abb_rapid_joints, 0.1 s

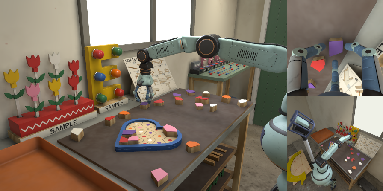R joints -6 68 34 0 71 16, 702 78 65, 3 1 -100, 98 -18 3, 55, tips 0 -35 147, 31 18 146, -31 18 147. Torso joints 308. Base. Camera -68 1015 481, 61 -73 -31, -77 -64 -2
MoveAbsJ [-6.2,67.7,33.6,-0.3,71.5,16.5], vmax, fine, tool0;
g_MoveTo 54.8;
Set_thumb [0.0,-35.3,146.6];
Set_index [30.6,17.7,146.4];
Set_middle [-30.7,17.9,146.8];
Set_torso [307.9];
Set_base [0.0,0.0,0.0];

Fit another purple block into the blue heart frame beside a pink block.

MoveAbsJ [-6.2,68.5,32.4,-0.3,71.8,16.8], vmax, fine, tool0;
g_MoveTo 55.4;
Set_thumb [0.0,-35.4,146.7];
Set_index [31.2,17.9,146.9];
Set_middle [-31.0,18.0,146.9];
Set_base [0.0,-0.1,0.0];
